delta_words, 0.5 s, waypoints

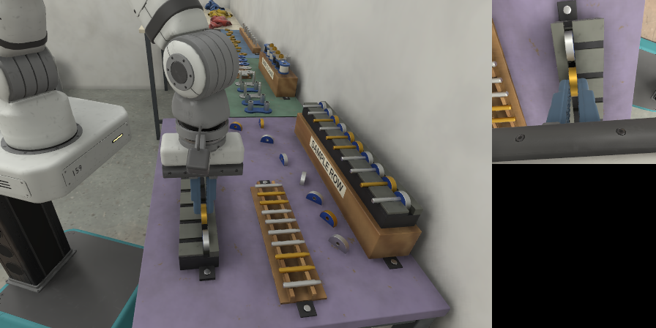R -46 334 363, 0 100 1, -99 0 -16, 9. Camera 404, 4 57 82, 100 -7 0

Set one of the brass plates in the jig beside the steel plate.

R right 1 down 10 away 1 close 9
